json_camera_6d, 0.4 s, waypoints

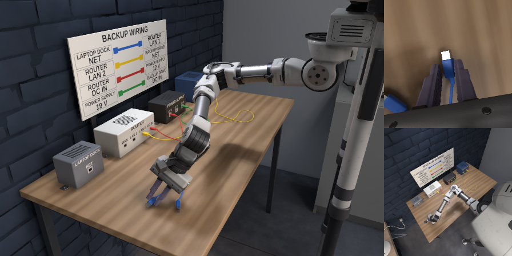R -112 208 903, -55 79 27, -78 -60 20, 19. Base. Camera 597, -1 -90 -43
{"arm": {"position": [-0.112, 0.208, 0.903], "rotation": [-0.316, 0.101, -0.943, -0.776, -0.599, 0.196], "gripper": 0.019}, "base": [0.000, 0.000, 0.000]}

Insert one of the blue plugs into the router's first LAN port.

{"arm": {"position": [-0.116, 0.211, 0.907], "rotation": [-0.318, 0.103, -0.943, -0.775, -0.600, 0.196], "gripper": 0.014}, "base": [0.000, 0.000, 0.000]}
